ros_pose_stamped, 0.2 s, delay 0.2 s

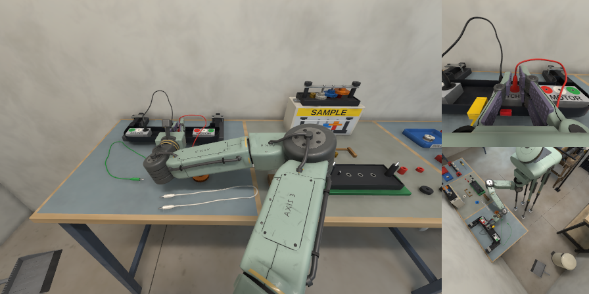R 835 160 84, 100 -1 -7, 0 -100 3, 15. Base. Head 0 38. Camera 243 0 442, 79 0 -61, 0 -100 0
pose: {position: {x: 0.8352, y: 0.1601, z: 0.0839}, orientation: {x: 0.732, y: 0.007, z: 0.681, w: 0.010}}
gripper: {position: 0.0148}
base: {forward: 0.0000, left: 0.0000, turn_left: 0.000}
head: {pan: -0.001, tilt: 0.661}

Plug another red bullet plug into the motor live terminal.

pose: {position: {x: 0.8100, y: 0.1594, z: 0.0965}, orientation: {x: 0.786, y: 0.000, z: 0.618, w: 0.007}}
